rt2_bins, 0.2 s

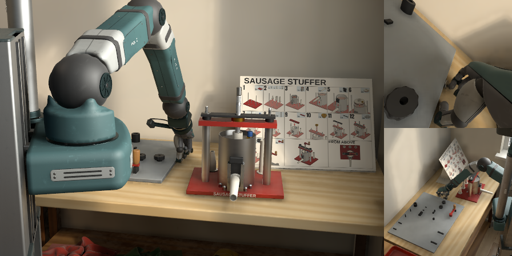R 372 595 850, 0 1 -100, 49 87 1, 18, tips 17 23 107, 17 69 106, 7 43 75. Base. Camera 63 -1047 1391, 19 95 -25, 98 -20 1

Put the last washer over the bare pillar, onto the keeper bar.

0 127 128 131 128 128 128 202 128 128 128 127 129 129 128 128 128 128 128 128
